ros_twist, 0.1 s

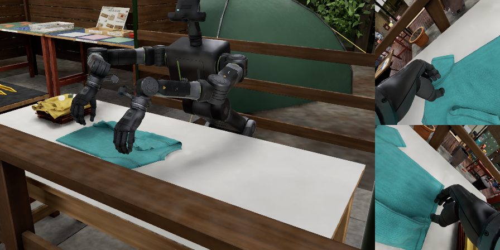R 673 -155 47, 0 0 -100, 100 0 0, 31, tips 15 24 124, 21 70 125, 4 70 125, -13 70 122, -28 72 109. L 779 148 43, 0 0 -100, -100 0 0, 29, tips 15 -25 124, 21 -69 126, 4 -69 125, -13 -69 122, -28 -71 110. Base. Camera 1673 985 600, -78 -51 -36, -55 84 1

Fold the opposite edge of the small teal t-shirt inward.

right_twist: {linear: {x: 0.035, y: -0.012, z: 0.066}, angular: {x: 0.00, y: 0.00, z: 0.00}}
right_gripper: {position: 0.034}
right_thumb: {thumb_x: 0.000, thumb_y: 0.000, thumb_z: 0.000}
right_index: {index_x: 0.000, index_y: 0.012, index_z: 0.000}
right_middle: {middle_x: 0.000, middle_y: 0.000, middle_z: 0.000}
right_ring: {ring_x: 0.000, ring_y: 0.012, ring_z: 0.000}
right_little: {little_x: 0.000, little_y: 0.013, little_z: 0.000}
left_twist: {linear: {x: 0.021, y: -0.003, z: 0.076}, angular: {x: 0.00, y: 0.00, z: 0.00}}
left_gripper: {position: 0.030}
left_thumb: {thumb_x: -0.001, thumb_y: 0.010, thumb_z: 0.000}
left_index: {index_x: 0.000, index_y: 0.000, index_z: 0.000}
left_middle: {middle_x: 0.000, middle_y: -0.009, middle_z: 0.000}
left_ring: {ring_x: 0.000, ring_y: -0.009, ring_z: 0.000}
left_little: {little_x: 0.000, little_y: 0.000, little_z: 0.000}
cmd_vel: {linear: {x: 0.000, y: 0.000}, angular: {z: 0.00}}
